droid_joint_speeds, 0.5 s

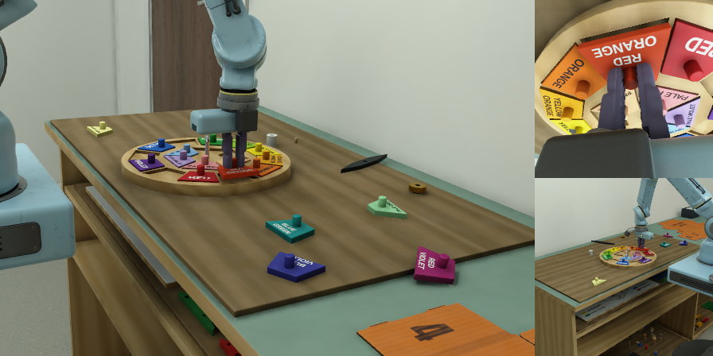R joints -19 40 -19 121 26 27 59, 490 34 816, 0 1 -100, -100 4 0, 11. Torso joints 495. Base. Camera 3 -894 1126, 48 82 -31, 87 -50 4

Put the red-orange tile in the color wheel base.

[0.03, 0.04, 0.04, 0.00, 0.04, -0.06, -0.01, 1.00, 0.000, 0.000, 0.000, 0.000]
